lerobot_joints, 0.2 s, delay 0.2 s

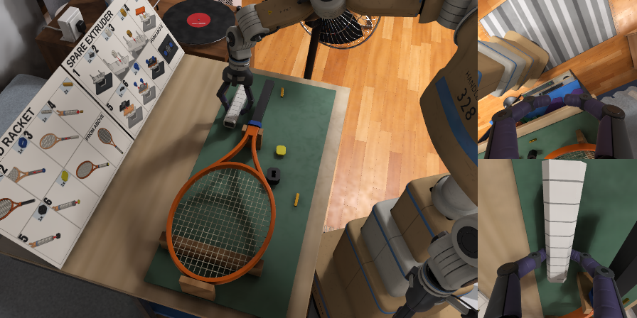R joints 85 35 -128 37 -46 38 -42, 508 -448 41, 13 22 -97, -86 50 -1, 30, tips 0 -22 145, 0 24 146. L joints 116 35 -116 123 -70 11 30, 330 247 180, 0 0 -100, 82 57 0, 18, tips 0 18 130, 0 -17 130. Torso joints 550. Base. Camera 696 386 975, -14 -56 -82, -97 23 0
{"right_j1.pos": 85.1, "right_j2.pos": 35.4, "right_j3.pos": -127.5, "right_j4.pos": 37.0, "right_j5.pos": -46.0, "right_j6.pos": 38.4, "right_j7.pos": -41.5, "right_grip.pos": 24, "right_thumb_x.pos": 0.0, "right_thumb_y.pos": -22.3, "right_thumb_z.pos": 145.0, "right_index_x.pos": 0.0, "right_index_y.pos": 24.2, "right_index_z.pos": 146.1, "left_j1.pos": 116.0, "left_j2.pos": 35.5, "left_j3.pos": -115.8, "left_j4.pos": 123.4, "left_j5.pos": -70.2, "left_j6.pos": 11.4, "left_j7.pos": 30.1, "left_grip.pos": 14, "left_thumb_x.pos": 0.0, "left_thumb_y.pos": 17.5, "left_thumb_z.pos": 129.9, "left_index_x.pos": 0.0, "left_index_y.pos": -17.0, "left_index_z.pos": 130.4, "t1.pos": 549.8, "forward.pos": 0.0, "left.pos": 0.0, "turn_left.pos": 0.0}

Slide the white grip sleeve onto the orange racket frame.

{"right_j1.pos": 91.2, "right_j2.pos": 43.7, "right_j3.pos": -129.5, "right_j4.pos": 42.5, "right_j5.pos": -49.9, "right_j6.pos": 39.2, "right_j7.pos": -47.4, "right_grip.pos": 12, "right_thumb_x.pos": 0.0, "right_thumb_y.pos": 6.8, "right_thumb_z.pos": 131.6, "right_index_x.pos": 0.0, "right_index_y.pos": -20.0, "right_index_z.pos": 122.1, "left_j1.pos": 116.0, "left_j2.pos": 35.5, "left_j3.pos": -115.7, "left_j4.pos": 123.4, "left_j5.pos": -70.2, "left_j6.pos": 11.4, "left_j7.pos": 30.2, "left_grip.pos": 14, "left_thumb_x.pos": 0.0, "left_thumb_y.pos": 17.3, "left_thumb_z.pos": 130.0, "left_index_x.pos": 0.0, "left_index_y.pos": -17.7, "left_index_z.pos": 130.7, "t1.pos": 549.8, "forward.pos": -0.1, "left.pos": 0.0, "turn_left.pos": 0.0}
